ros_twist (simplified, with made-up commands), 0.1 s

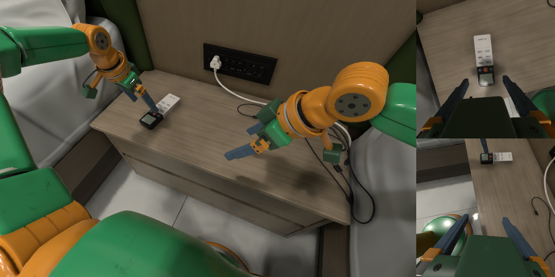R 359 47 153, 10 49 -87, 96 -28 -5, 80. L 426 373 90, 25 -3 -97, -18 -98 -1, 80. Camera 119 29 491, 53 22 -82, 39 -92 0

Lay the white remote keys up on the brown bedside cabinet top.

right_twist: {linear: {x: 0.000, y: 0.000, z: 0.000}, angular: {x: 0.00, y: 0.00, z: 0.00}}
right_gripper: {position: 0.080}
left_twist: {linear: {x: -0.002, y: 0.000, z: 0.031}, angular: {x: 0.00, y: 0.00, z: 0.00}}
left_gripper: {position: 0.080}
